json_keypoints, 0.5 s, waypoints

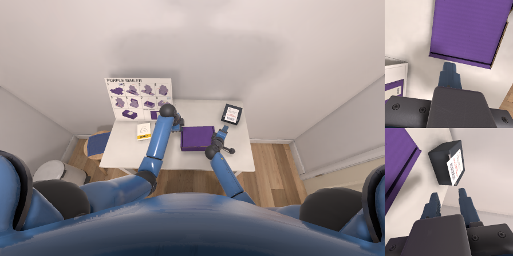R 538 -184 922, 81 -42 -42, 38 -17 91, 35. L 531 88 936, 15 -16 -98, -99 -5 -14, 0. Base. Camera 98 2 1699, 50 1 -86, 3 -100 0
{"right": {"points": [440.9, -133.3, 971.9, 527.1, -179.0, 896.9, 547.9, -188.5, 946.4]}, "left": {"points": [513.2, 107.6, 1052.8, 520.9, 87.5, 934.4, 540.7, 88.4, 937.2]}, "base": [0.0, 0.0, 0.000]}

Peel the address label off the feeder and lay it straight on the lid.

{"right": {"points": [498.2, -189.0, 908.6, 601.1, -224.3, 851.1, 614.5, -228.9, 903.7]}, "left": {"points": [512.8, 107.7, 1053.0, 520.6, 87.5, 934.5, 540.4, 88.5, 937.3]}, "base": [0.1, 0.0, 0.000]}
